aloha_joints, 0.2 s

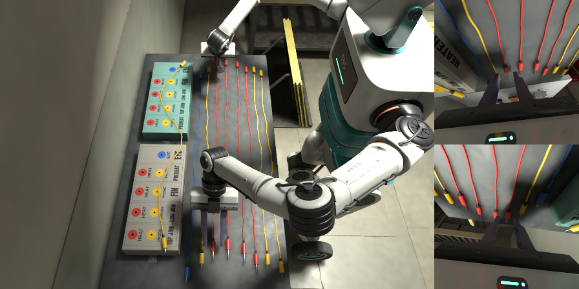R joints 94 41 -117 91 -109 93 -37, 490 -385 43, 0 -57 -82, 100 1 0, 38. L joints 99 39 -125 93 -105 89 -35, 485 385 44, 0 57 -82, -100 0 0, 38. Torso joints 385. Base. Camera 474 661 971, 1 -55 -83, -100 -3 1
[1.731, 0.686, -2.174, 1.616, -1.836, 1.559, -0.604, 0.30, 1.646, 0.714, -2.049, 1.596, -1.905, 1.622, -0.647, 0.30, 0.385, 0.000, 0.000, 0.000]

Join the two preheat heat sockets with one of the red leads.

[1.730, 0.686, -2.173, 1.615, -1.835, 1.558, -0.605, 0.17, 1.646, 0.714, -2.049, 1.596, -1.905, 1.622, -0.647, 0.17, 0.385, 0.000, 0.000, 0.000]
